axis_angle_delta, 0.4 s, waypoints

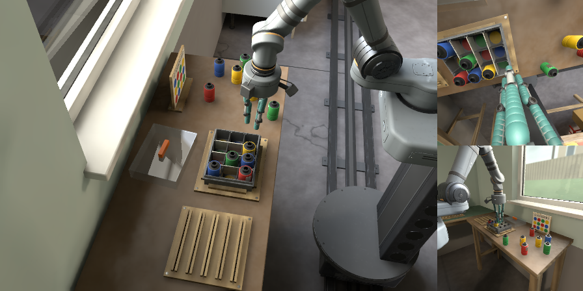R 513 87 119, 3 1 -100, 50 -87 1, 24. Base. Camera 473 953 1046, 11 -63 -77, -98 -18 1

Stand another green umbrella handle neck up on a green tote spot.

position: -4.7 -12.4 -1.1; rotation: -0.25 0.96 0.08 1.7; gripper: 3.4
base: 0.0 0.0 0.0
